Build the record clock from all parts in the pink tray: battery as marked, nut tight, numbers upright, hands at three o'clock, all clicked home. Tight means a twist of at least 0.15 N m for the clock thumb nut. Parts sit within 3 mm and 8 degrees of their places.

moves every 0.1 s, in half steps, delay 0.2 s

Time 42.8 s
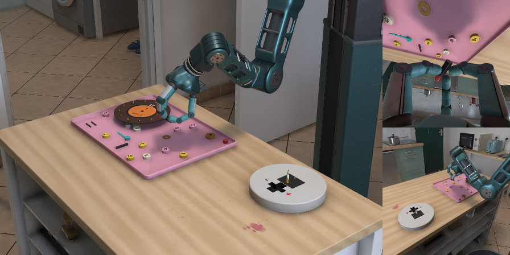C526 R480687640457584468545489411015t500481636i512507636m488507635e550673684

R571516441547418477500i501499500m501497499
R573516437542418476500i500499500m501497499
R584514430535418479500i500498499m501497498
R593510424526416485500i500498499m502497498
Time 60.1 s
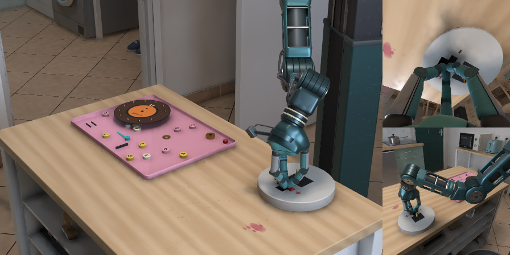C526 R554700582500600499579500561000t500492653i507504652m494503652e569662657

R501548513
R501546513i498499499
R500542510i498499500
R499534504t500502499m502499500
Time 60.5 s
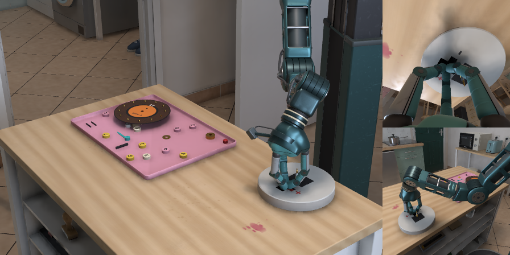C526 R554702583500600497579502562000t500492652i506504650m494504650e569663658

R497522500
R498510496
R496508495i499499500m501499500
hold
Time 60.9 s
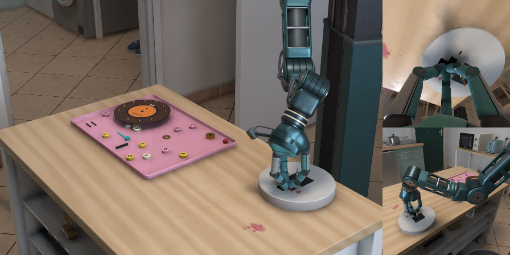C526 R554702583501600499579500562000t500492652i507504650m494504650e569663657

hold
hold
R499502502
R499496502
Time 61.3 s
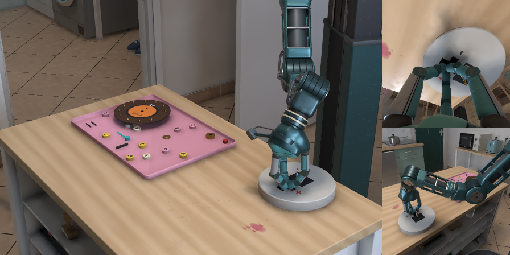C526 R554702583501600500579500562000t500492652i507504651m493504651e569662657

R498494506502502501500t500503499
R499496512500504500500
R501510513t500502500i500500501m500500501
R500524510
